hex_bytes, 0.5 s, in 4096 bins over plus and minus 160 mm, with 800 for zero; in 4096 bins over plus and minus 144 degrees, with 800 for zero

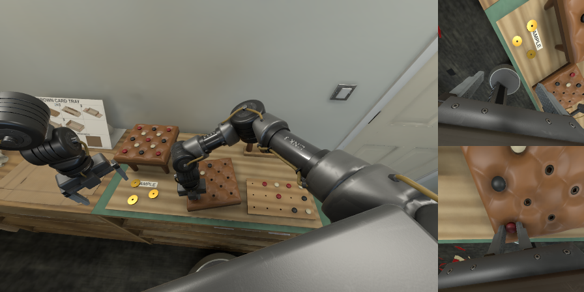R -109 671 282, 0 100 0, 99 0 12, 23. L -367 462 223, 0 100 0, 71 0 70, 110. Base. Head -16 49. Camera 745, 0 75 66, 100 0 0

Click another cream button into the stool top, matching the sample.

80688F71F800800800B52800800800800800800000800800800800800
